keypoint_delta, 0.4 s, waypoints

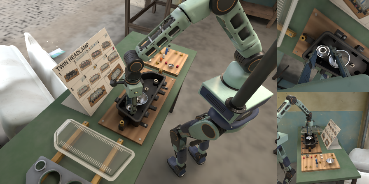R 7 688 529, 0 100 1, -37 -1 93, 49. Base. Camera 765, 5 74 67, 100 -6 0

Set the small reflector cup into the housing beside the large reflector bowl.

R500508500498501506502501495 B500500500
